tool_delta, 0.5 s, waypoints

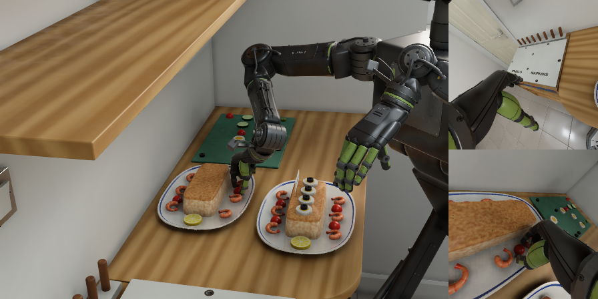R 9 833 1505, -16 99 -6, -43 -1 90, 17, tips 15 25 125, 15 69 126, 6 43 71, -10 41 63, -22 40 57. L 242 542 1016, 0 100 0, 85 0 53, 96, tips 15 12 123, 21 -106 124, 4 -106 125, -13 -107 122, -28 -104 102. Base. Camera 858, -2 43 90, 100 4 0

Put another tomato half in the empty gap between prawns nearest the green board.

R505504457500499500501t500500500i500501500m500500503r500500503l501499501 L500500500500500500500 B500500500
